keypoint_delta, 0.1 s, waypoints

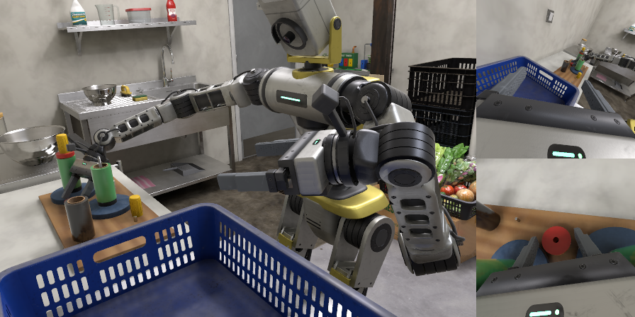R -539 473 1080, -39 70 -60, -84 1 54, 70. L 1 188 513, -88 16 45, 45 -5 89, 110. Base. Camera 522, -2 33 94, 100 6 0

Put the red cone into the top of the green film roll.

R500501500500499500500499500 L500500499 B500500500
